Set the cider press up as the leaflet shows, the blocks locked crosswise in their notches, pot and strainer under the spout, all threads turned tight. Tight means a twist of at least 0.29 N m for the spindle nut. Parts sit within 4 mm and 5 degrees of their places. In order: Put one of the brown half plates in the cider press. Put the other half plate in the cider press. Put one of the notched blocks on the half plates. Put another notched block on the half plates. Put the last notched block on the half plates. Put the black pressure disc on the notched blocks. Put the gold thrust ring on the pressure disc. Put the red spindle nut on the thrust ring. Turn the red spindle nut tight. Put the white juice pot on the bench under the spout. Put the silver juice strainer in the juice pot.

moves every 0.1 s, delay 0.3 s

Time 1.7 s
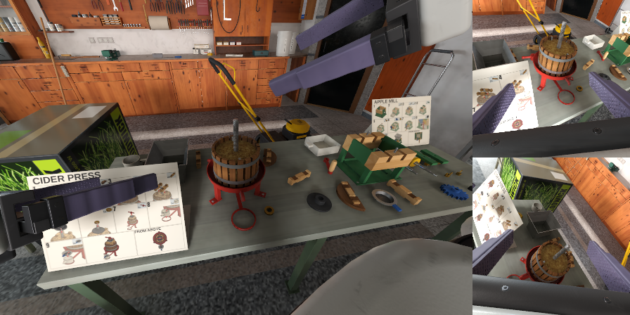C537 R518516332433549556544465583128e613539301 L448558306536546581592471475128e384581217 E466537

hold
L500505500498500501500
L499513499495500503500
L499521499491500506500
L499527498488500508500
L499529498486500508500
L498529497485500508500
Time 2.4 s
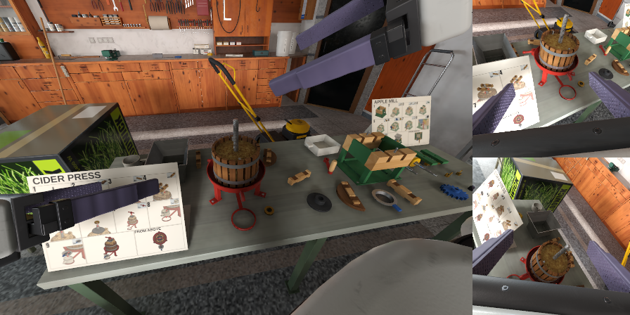C537 R518516332433549556544465583128e613539301 L447562306535552578593473477128e384580218 E466537

L498529497485500509500
L498529497486500509500
L498528496486499509500
L498528496486499510500
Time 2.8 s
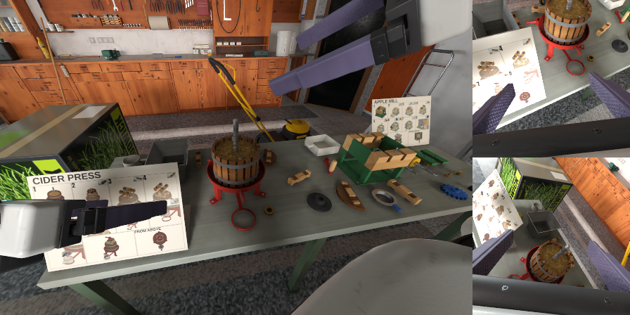C537 R518516332433549557544465582128e613539301 L447575305527571565596480481128e384576224 E466537

L498527496486500510500e502483516
L497527496487500509500e500480513
L497524497489500507500e502485511
L499518498492500505500e502490508
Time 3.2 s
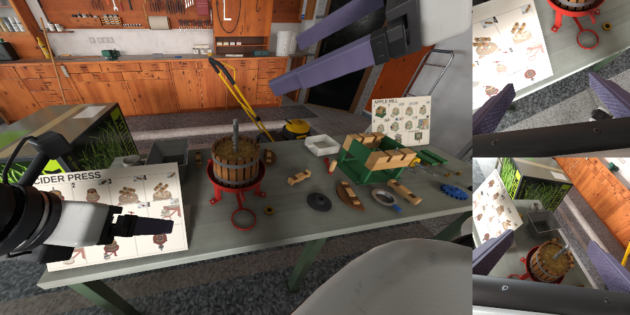C537 R518516332433549557544465582128e613539301 L446588304515586548599492485128e387572232 E466537

L499510499495500503500e501492505
L500504499
hold
hold
